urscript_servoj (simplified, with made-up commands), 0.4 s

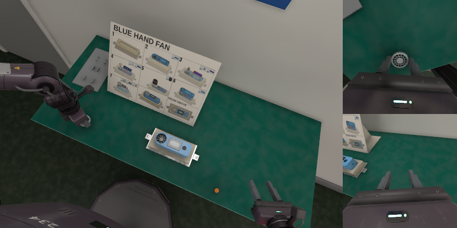R joints 50 110 -109 122 19 6 -112, 376 -396 118, 77 28 -57, 34 -94 0, 49. L joints 89 67 -123 113 -59 -13 -75, 364 308 29, 0 0 -100, -46 -89 0, 48. Torso joints 732. Base. Camera 227 -87 776, 38 9 -92, 38 -92 6
right: servoj([0.8704, 1.9152, -1.9051, 2.1312, 0.3294, 0.1021, -1.9588])
right: rq_move(142)
left: servoj([1.5569, 1.1746, -2.1426, 1.9767, -1.0225, -0.2246, -1.3059])
left: rq_move(143)
set_torso([0.732])
set_base([0.000, 0.000, 0.0000])

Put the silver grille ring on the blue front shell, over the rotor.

right: servoj([0.8709, 1.9124, -1.9052, 2.1286, 0.3289, 0.1018, -1.9577])
left: servoj([1.6523, 1.1135, -2.0962, 2.0742, -1.1501, -0.1796, -1.1431])
left: rq_move(150)
set_base([0.000, 0.000, -0.0002])
